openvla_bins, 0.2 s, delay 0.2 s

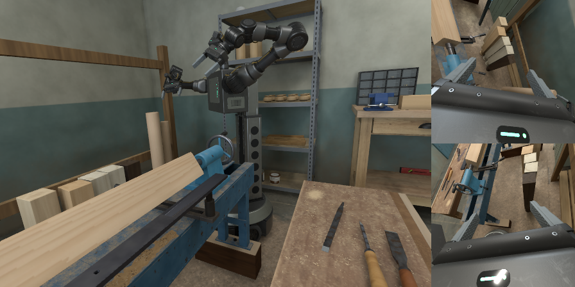R -303 -322 1493, -2 78 -63, -97 14 21, 110. L -65 -334 991, -73 69 1, -51 -55 66, 110. Camera 1082, -6 -97 -23

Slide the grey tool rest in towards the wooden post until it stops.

128 128 128 128 128 128 255 133 143 118 126 124 124 213
